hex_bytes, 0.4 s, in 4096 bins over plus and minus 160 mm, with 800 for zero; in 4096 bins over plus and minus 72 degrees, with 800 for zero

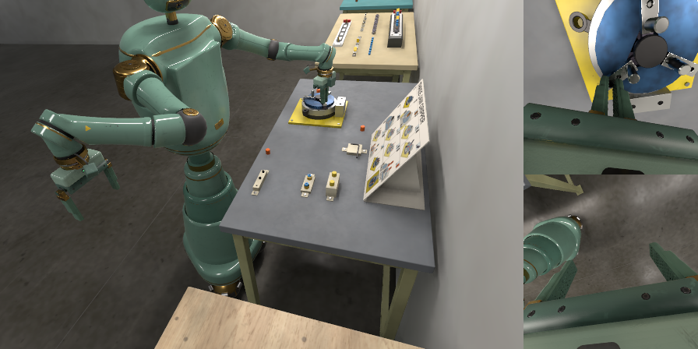R -476 531 602, 0 100 0, -44 0 -90, 110. L 219 701 1371, 0 100 0, 67 0 74, 9. Base. Camera 805, -6 63 77, 100 10 0

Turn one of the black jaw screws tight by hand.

80080080080080080000080680A80680380755CC91800800800
